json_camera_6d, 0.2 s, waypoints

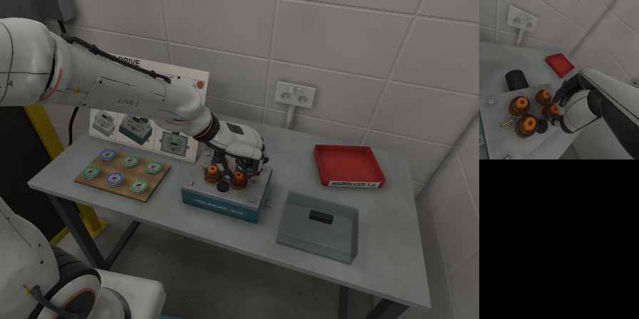R -2 32 790, 1 71 70, 94 -24 23, 29, tips 21 41 176, 34 91 178, 9 92 178, -14 57 93, -31 56 84. Base. Camera 699, 4 -73 -68
{"arm": {"position": [-0.002, 0.032, 0.790], "rotation": [-0.332, -0.662, 0.672, 0.943, -0.239, 0.231], "gripper": 0.029, "thumb": [0.021, 0.041, 0.176], "index": [0.034, 0.091, 0.178], "middle": [0.009, 0.092, 0.178], "ring": [-0.014, 0.057, 0.093], "little": [-0.031, 0.056, 0.084]}, "base": [0.000, 0.000, 0.000]}

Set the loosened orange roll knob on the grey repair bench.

{"arm": {"position": [-0.002, 0.032, 0.792], "rotation": [0.027, -0.684, 0.729, 0.999, 0.005, -0.032], "gripper": 0.029, "thumb": [0.021, 0.041, 0.176], "index": [0.034, 0.091, 0.178], "middle": [0.008, 0.092, 0.178], "ring": [-0.014, 0.057, 0.093], "little": [-0.030, 0.056, 0.085]}, "base": [0.000, 0.000, 0.000]}
